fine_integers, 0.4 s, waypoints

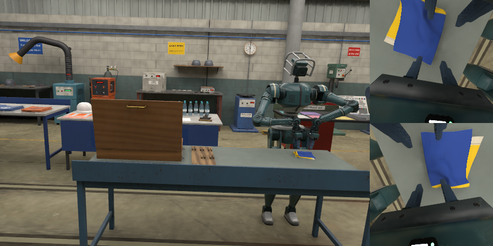R 327 -59 54, 0 14 -99, 100 -1 0, 46. L 334 42 55, 1 -15 -99, -100 1 -1, 46. Base. Camera 2483 -1018 663, -98 2 -20, 1 100 3
32740,-5857,5353,-21550,-21429,-1437,4551,33407,4158,5466,21394,-21558,1661,4592,0,0,0

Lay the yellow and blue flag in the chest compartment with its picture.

32725,-5652,3271,-22268,-20935,-1772,5751,33961,4039,3367,20792,-22377,1885,5792,0,4,0
